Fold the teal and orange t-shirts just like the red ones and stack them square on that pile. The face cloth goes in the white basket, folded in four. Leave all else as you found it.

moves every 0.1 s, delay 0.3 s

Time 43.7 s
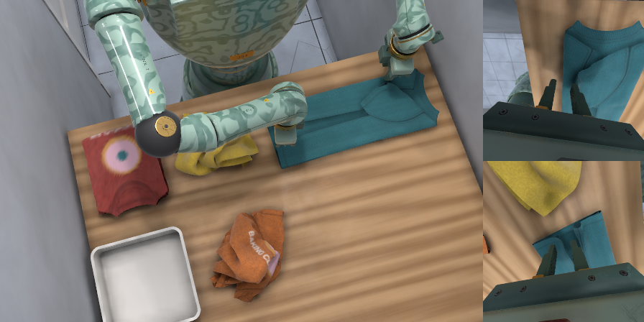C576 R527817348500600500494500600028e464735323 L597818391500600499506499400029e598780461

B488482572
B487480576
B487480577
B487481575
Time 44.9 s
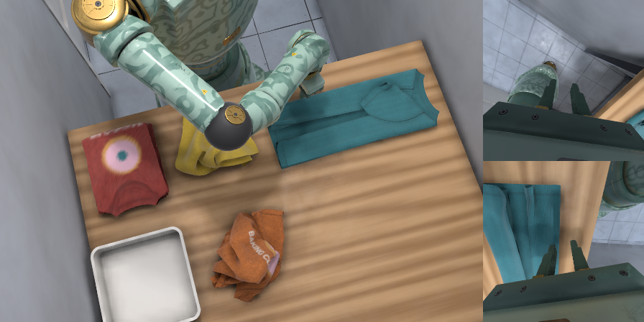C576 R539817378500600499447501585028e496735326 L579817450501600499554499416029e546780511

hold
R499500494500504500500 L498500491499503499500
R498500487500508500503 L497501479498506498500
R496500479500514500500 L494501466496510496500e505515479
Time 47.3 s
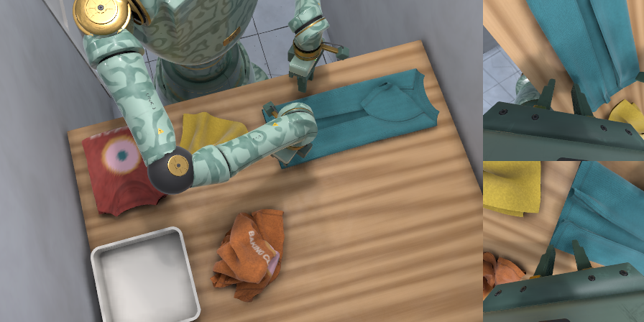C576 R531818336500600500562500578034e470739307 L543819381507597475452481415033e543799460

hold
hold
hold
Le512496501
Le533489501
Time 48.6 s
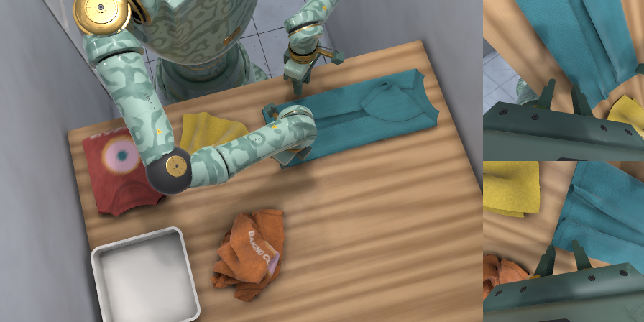C576 R531819335500600500565500576034e469740306 L541819380507596475448482416033e568786456

L500499500e527462483
Le523463483
L500499501
R500499500 L500499501e505490496
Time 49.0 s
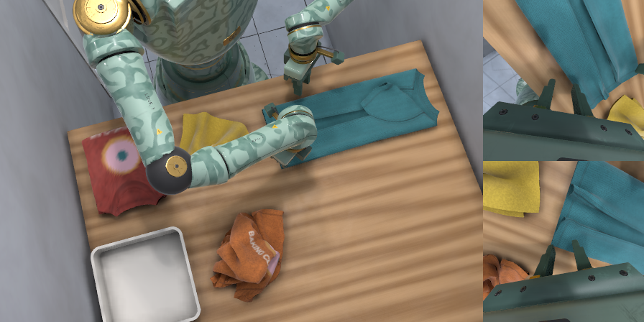C576 R531818335500600500565500576034e469740306 L541819380507596475448482416033e582772450

hold
hold
hold
R500500500500503500500 L496500497501503499503
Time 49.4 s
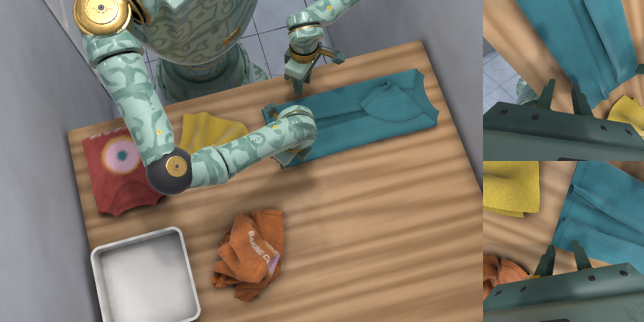C576 R531819335500600500565500576034e469740306 L542819380507597475449482416033e588762445

R499501500501506499503 L492501495502507498500
R498502500502510498500 L488501491504512497500
R498503500502512498500 L486502488505516496500
R499502500502513498500 L484502487505517495500
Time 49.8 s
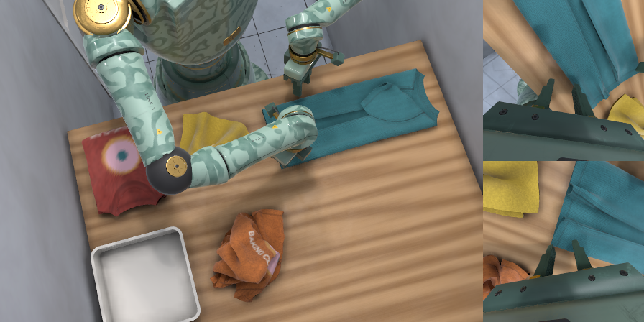C576 R531818335500600500566500575034e469740306 L541819379507597475447482417036e588762444

R499503500503514498500 L483502487505517495500
R499502500503514498500 L483502487505517495503
R498503500503514499500 L483502487505518495500
R498502500502514498500 L484502487505517495500
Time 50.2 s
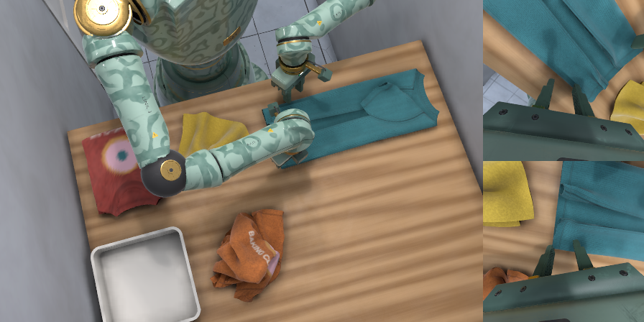C576 R531820335503600503579496562037e466742306 L535820374508598480428492431036e585762435

R499502500502514498503 L484502487505517495500
R499503500503514498500 L484501487505517495500
R499503500503514498500 L484501488505517495500
R498502500502511499500 L487502490504514496500
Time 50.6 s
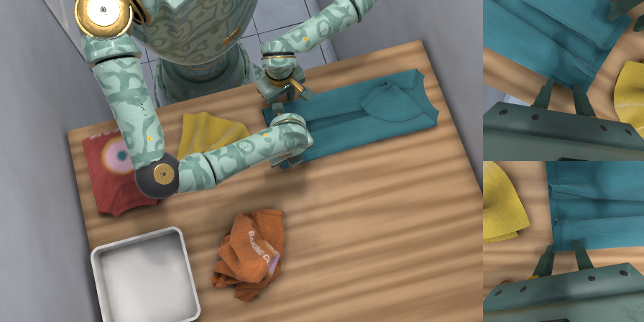C576 R530821335507600506589492544037e462745305 L528821369511598485413502450039e579761423

R499501500501508499500 L491501493503510497500
L495500496502505499500
hold
hold
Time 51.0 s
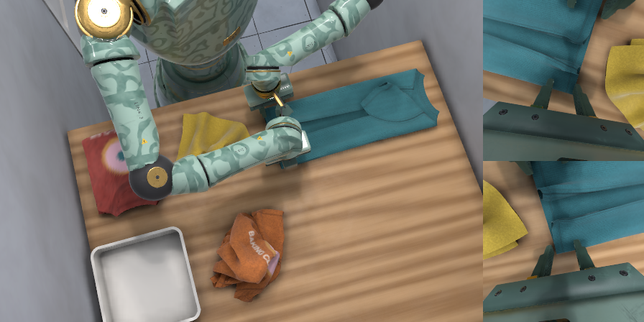C576 R530822335510599508596488527040e459748305 L522822364515598489405511471039e572760414

hold
R499503501 L500503500
R499507501 L500507500
R499509501 L499510500
R499508501 L499509500
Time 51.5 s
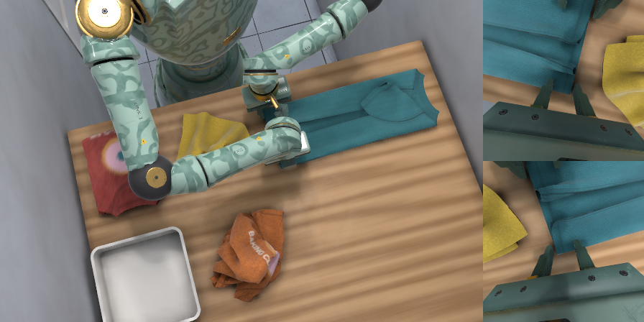C576 R530822335510599508596488525040e458749305 L521822364515598490404512474039e570760412

R499505502 L499505500
hold
hold
hold
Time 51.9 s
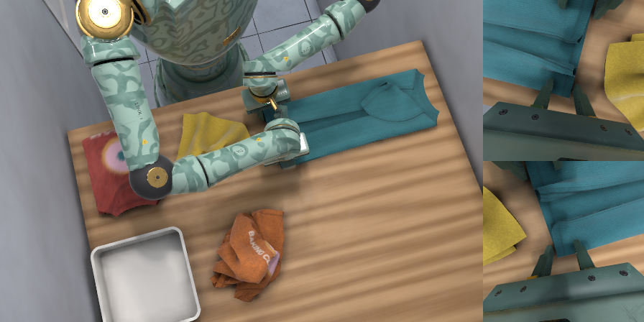C576 R530825335510599508596488525040e458751306 L521825363515598490404512474039e569762413

L500500500
R500500500
R500501500 L500501500
R500502500 L500502500
R500503501 L500503500
R500503501 L500503501
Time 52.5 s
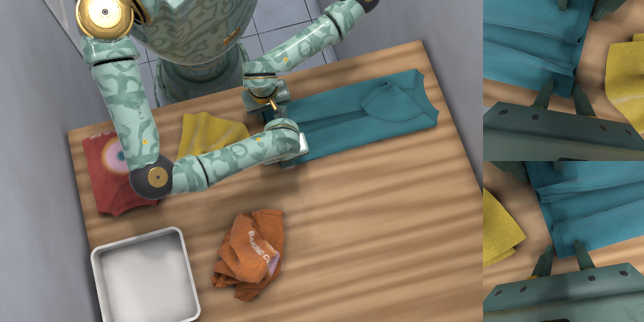C576 R529826335510599508596488525040e458751306 L521826363515598490404512474039e569762413

R500503500 L500503501
R500503500
R500503500
R500503500500500500493 L500503501500500499495
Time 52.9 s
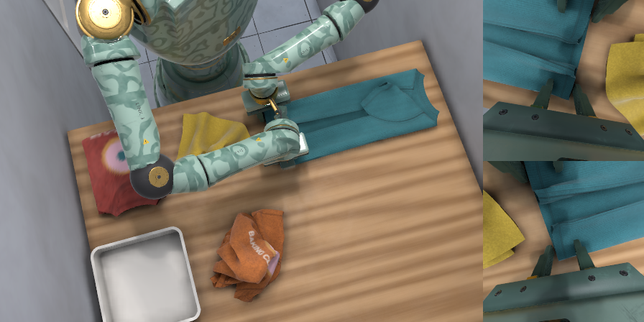C576 R530827336510599508596488525040e459752306 L521827363515598490404512474039e569763413

hold
L501503500
hold
R502502501501500499493 L501503500501500500494
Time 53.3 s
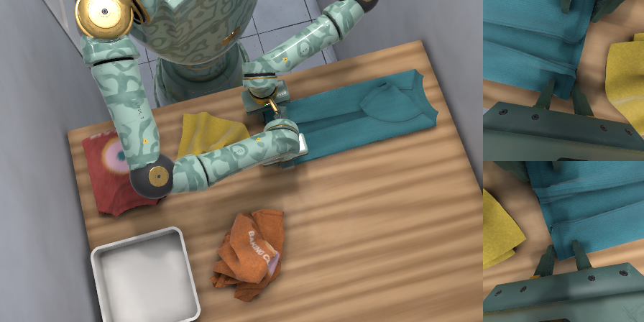C576 R529828335510599508596489525034e459752306 L521827363515598489404512474033e569763413

hold
hold
hold
R501502501500500499494 L501502501500500499494
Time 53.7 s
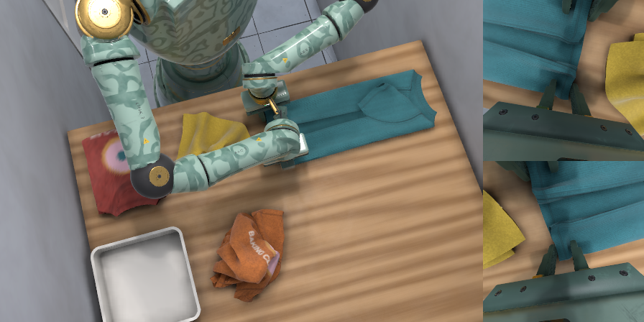C576 R529828335510599508596489525028e459752307 L521827363515598490404512474028e569763413

hold
hold
L501503500500500500500
R501502500501500500494 L501503500500500500494
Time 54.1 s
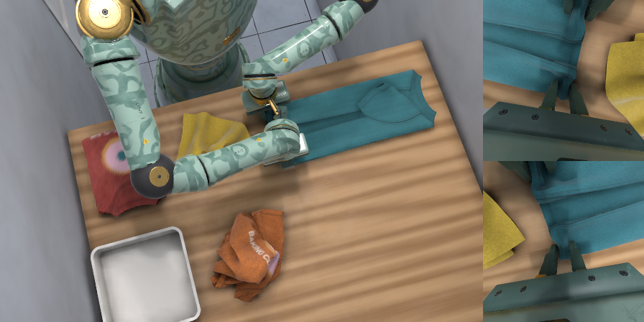C576 R529828335510599508596488525022e459752307 L521827363515598490404512474022e569763413

hold
R500503500500500500500
hold
R499503500500500500494 L501502501500500500493
hold
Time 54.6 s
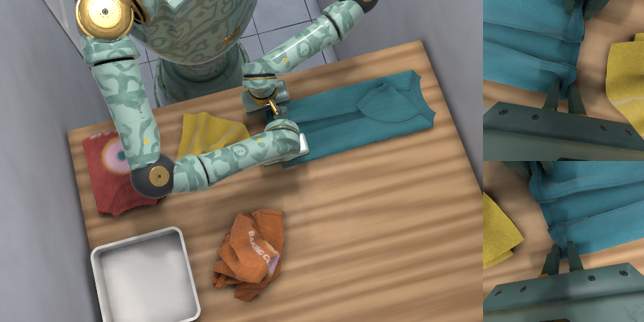C576 R530828336510599508596488525017e459752307 L521827363515598490404512474017e568763413

R499503500500500501495 L500503500500500500496
hold
hold
hold
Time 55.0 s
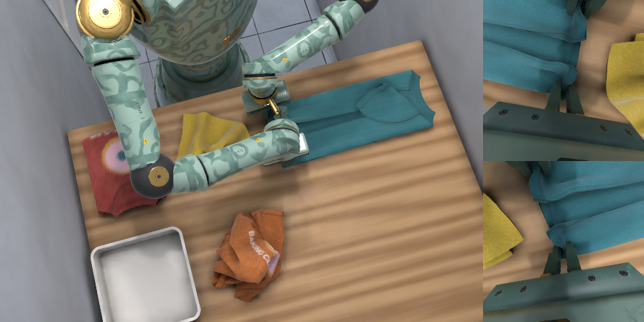C576 R530828336511599508596487525012e459752307 L521827363516598490404513474011e569763413

R498503500
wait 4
L501502501
hold
L500503500
R498504500
hold
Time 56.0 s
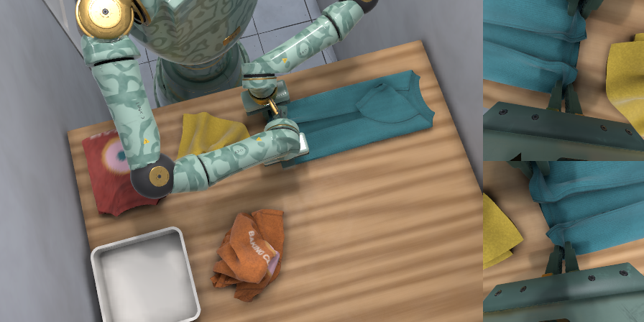C576 R530828336511599508596487525008e459752307 L521827363516598490404513474008e568763413

hold
R498503500
hold
hold
hold
R499504500
hold
R498503500
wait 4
L500502501
hold
R499504500 L501503500
hold
R498503500
hold
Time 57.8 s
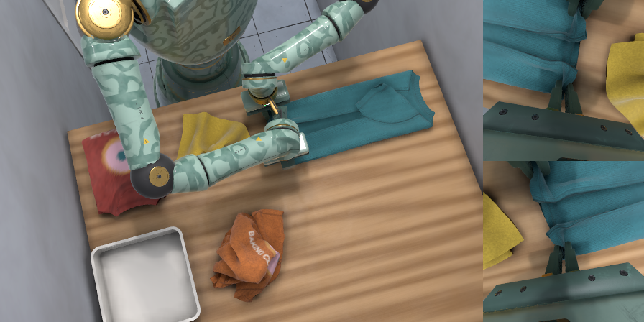C576 R530828336511599508596487525008e459752307 L521827363516598490404513474008e568763413

hold
hold
R499504500
hold
hold
R499503500
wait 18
R498497499 L500496501500500501500
R496489499 L499489500
R494479498 L496480499501500501500
R492472498 L492473499501500501500
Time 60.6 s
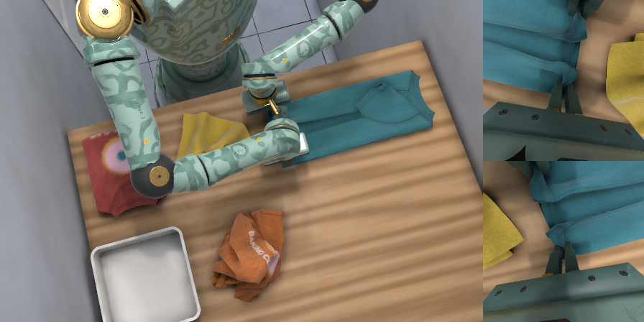C576 R530828336511599508596488525008e459752307 L521827363516598490404513474008e568763413

R488470496501500501500 L488470498
R485471496 L485470496500500501500
R481472495500500501500 L481472494
R478476494 L478476494500500501500
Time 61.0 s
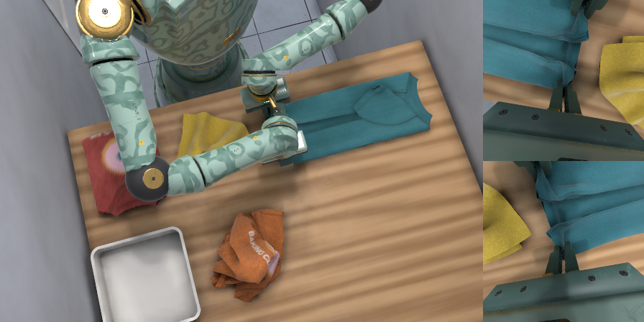C576 R528820335510599508596488525007e456748304 L520820363514599491404511474006e570758411

R476480494500500502500 L476479494
R475483494 L475483493500500501500
R474485493 L474486493
R472487492 L473487492e479493485
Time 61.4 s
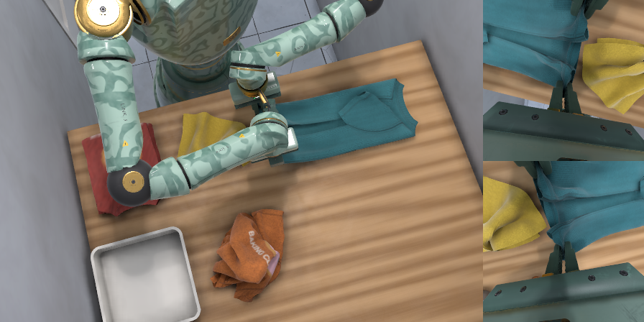C576 R520809333510599508596489525007e449741301 L512808361513599491404510474006e567750404

R470489492499500501500 L470488492500500501500e476495485
R469491492 L469490492e475496486
R474494493 L473494493
R480496495500500501500 L480496495
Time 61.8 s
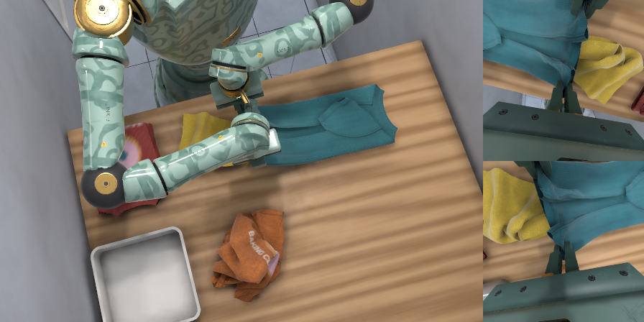C576 R509803330508599508596490525007e438737299 L501802358512599491404509474006e559746397

R489499497 L489499498
hold
L500500500499500501500
hold
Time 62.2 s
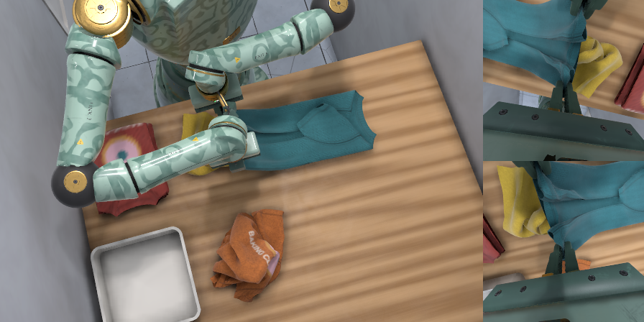C576 R499800327508599507596491525007e427734300 L491799356512599491404509474006e549744392

hold
R506495502 L506496502
R513491504 L513492503501501499500
R521487506 L521487505
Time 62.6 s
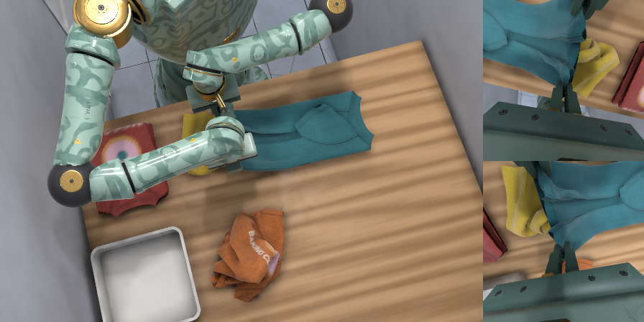C576 R498800327507599507596491525007e426734300 L490799355511599490404508474006e549744392

R527485507501501499500 L526485507
R531485507 L531486508500500498500
R531488508 L532490508501500498500e525492512
R531491508500500498500 L532493507501501498500e523496513
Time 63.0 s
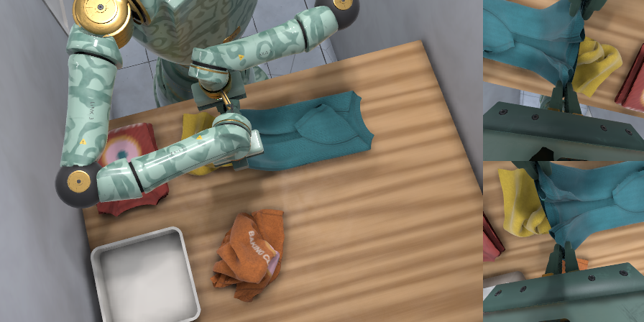C576 R502797328507599507596491525007e431733299 L494796356511599491404509475006e553742393

R532493507 L533494507501501498500e524497515
R532495507500501498500 L533494508501500498500e523496516
R533496508500501498500 L534495508501500498500
R532497508 L534497508
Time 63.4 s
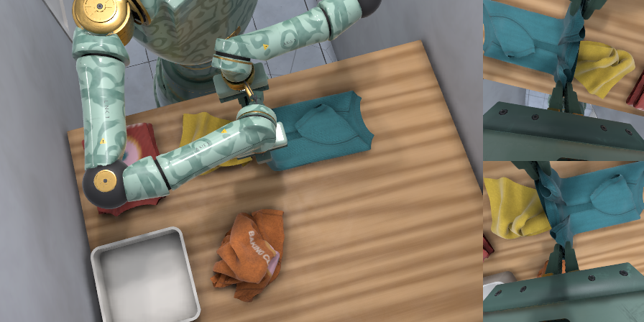C576 R515792331509599508597490524007e444732299 L507792359513599491404511476006e564738398

R532498508501500498500 L533499508501500498500
R532500508501501498500 L533502508501500498500
R532504507501501497500 L533505508501500497500
R532509507 L532509509e516510522
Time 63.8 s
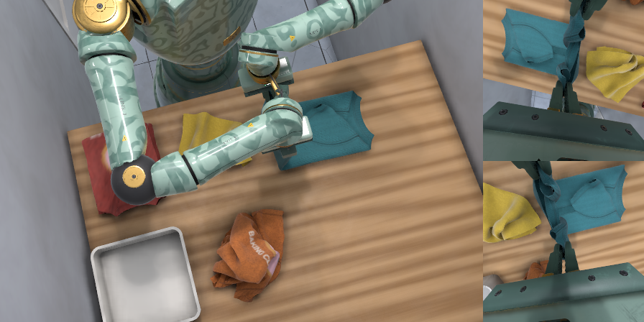C576 R529790333510599508597488523007e456733301 L521790362515598491404513476006e574737405

R531512507500500497500 L532512509501501498500e514514523
R531514508500501497500 L532514508501501497500e512515523
R530516507500501497500 L531516507501500497500
R528517507500500497500 L528517507501500497500
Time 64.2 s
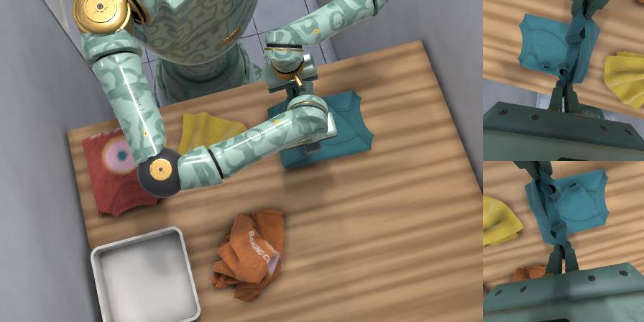C576 R542792336513599510596485522007e467735305 L535792365518598492404516476006e582738414

R526518506500500497500 L527518507
R525520506501501497500 L526520507501500497500
R524522505501501497500 L525522507501500497500
R523525505500500497500 L524524506500500497500
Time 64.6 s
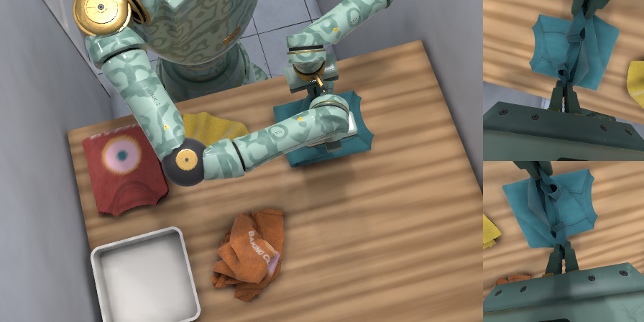C576 R555799339516598510596482522007e477739311 L548798367521597493405519477006e587744423

R522525505500500497500 L524525506500500497500
R521526505500501497500 L521526506
R519526504500501497500 L519526506501500498500
R515522503 L515522504
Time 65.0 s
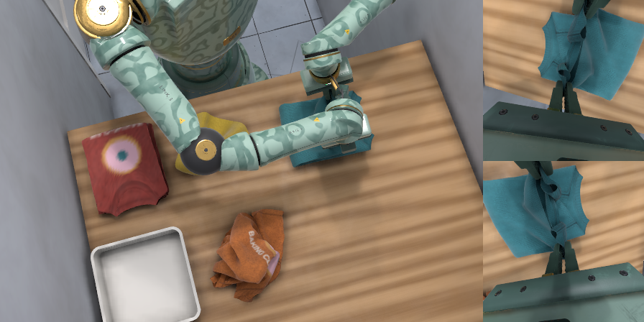C576 R565808341519597511595479521007e485745318 L559807369525597494405523478006e588750430

R510517502500500498500 L510516503
R505509501 L504508502
hold
hold
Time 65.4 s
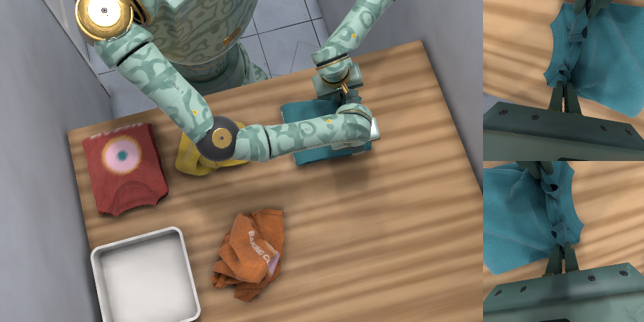C576 R574818343522597512595476520007e491751326 L567818371528596496406526478006e588756436

hold
hold
hold
hold
hold
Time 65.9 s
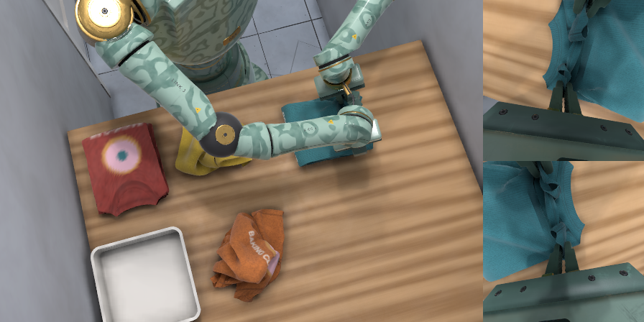C576 R575821343523597512595475520007e492752327 L568820372528596495406526478006e588757437

hold
R500500500 L499500501500500499503
R500501500500500500514 L499500501500500499515
R500502501 L499501500
R500502501500500499509 L500502500500500500509
R500502501
R501502501 L502501501
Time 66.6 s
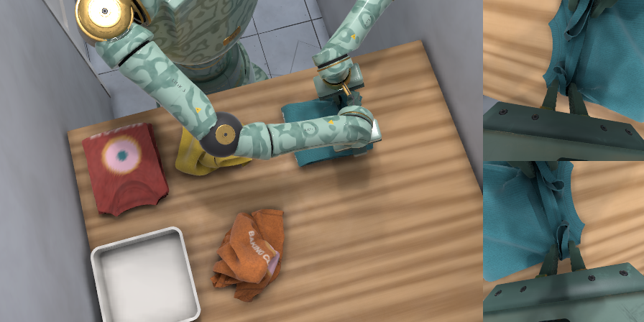C576 R575821343523597512595475520021e492752328 L568820372528596495406527478021e588757437

R507502502 L507501502
R513502504 L513502504
R517501505 L517502505
R517500506 L518501505500501499500
